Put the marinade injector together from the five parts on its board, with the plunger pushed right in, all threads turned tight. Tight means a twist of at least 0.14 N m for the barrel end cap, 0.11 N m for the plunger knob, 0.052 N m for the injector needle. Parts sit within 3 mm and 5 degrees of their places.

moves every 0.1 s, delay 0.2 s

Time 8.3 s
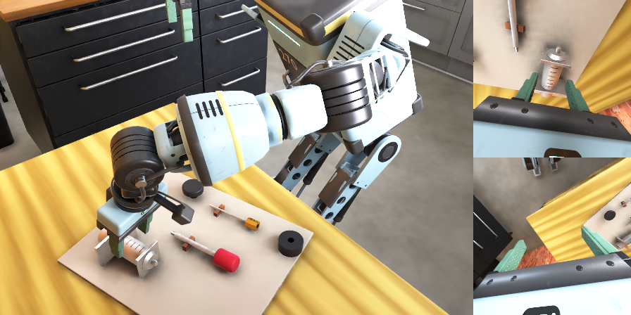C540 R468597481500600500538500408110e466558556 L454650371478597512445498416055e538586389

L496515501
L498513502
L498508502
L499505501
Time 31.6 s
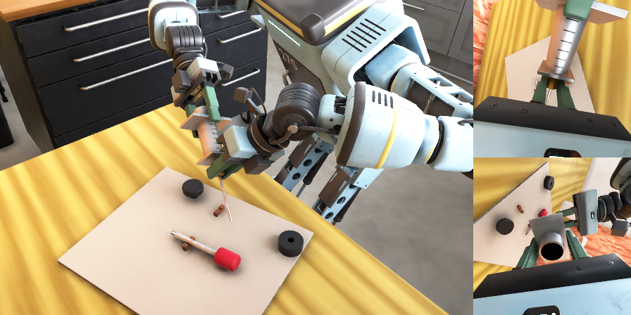C540 R485622419524545414552419472052e454599541 L491635400439577519574547547020e600602378

R501499501514524452500
R501499501513524453500
R501499500513523453500e500499501
R501499500513523452500 L500501500
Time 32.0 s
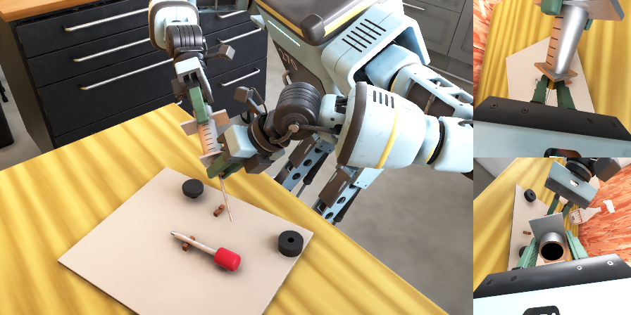C540 R485622419524545414475417449052e454598541 L491634400438576519574548547020e600602378

R501499500513523452500
R501499500513523453500
R501498500513523453500
R501498500513524452500e500497501
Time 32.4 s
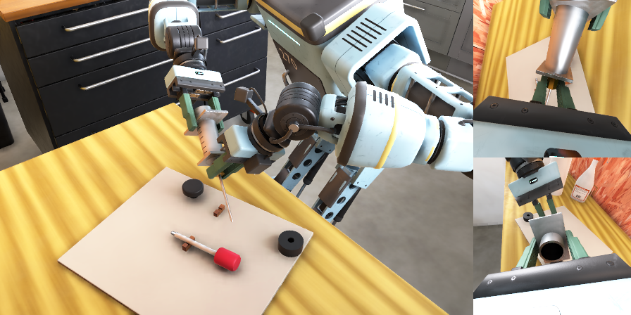C540 R485622419524545414414469459052e454597541 L491635400438576518574548548020e600602378

R501499500513524452500
R501498500512524453500
R501498500512523453500
R501499500512523452500e500497501
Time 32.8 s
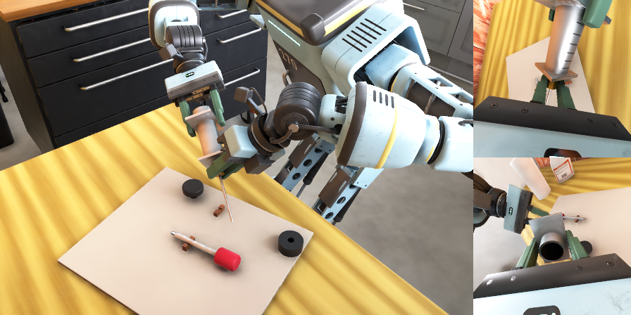C540 R485622419524546414409541496052e455596541 L491635400438576518573548548020e600602378

R501499500512524452500
R501498500513524453500
R501498500513524453500
R500499500511523455500
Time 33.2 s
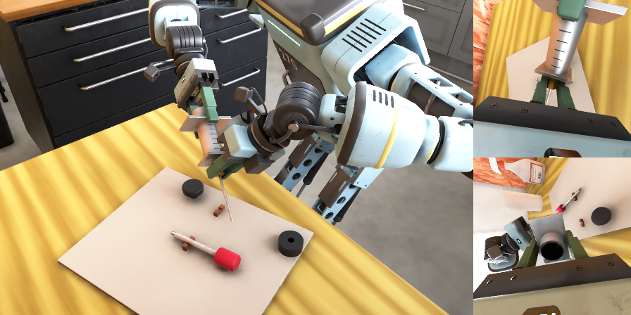C540 R485623419524546414463586536052e455593541 L491635400438576518574549547020e600602378

R500499500508517465500
R500499500506512476500
R500498500505510480500
R500498500504510481500
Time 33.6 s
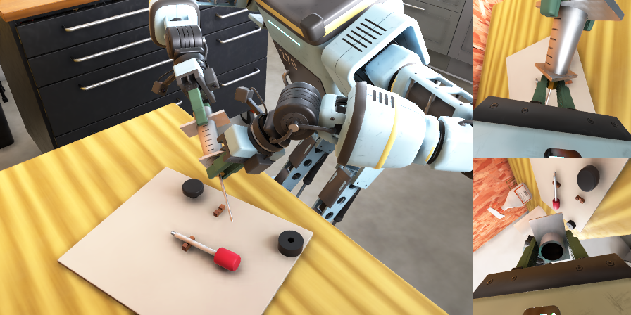C540 R485623419525546415528581551052e456590541 L491635400438577518574549547020e600602378

R500499500504510481500
R500499500504510481500
R500499500504510481500
R500499500504510481500
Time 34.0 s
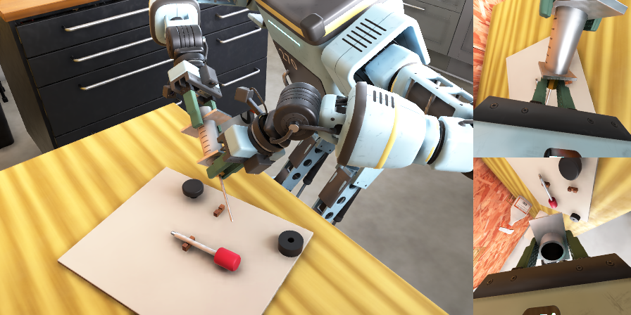C540 R486623419525546415557564551052e456588541 L491635400438576518574549547020e600602378

R500499499504510481500
R500499499504509482500
R500498500503506487500
R500499500501504493500
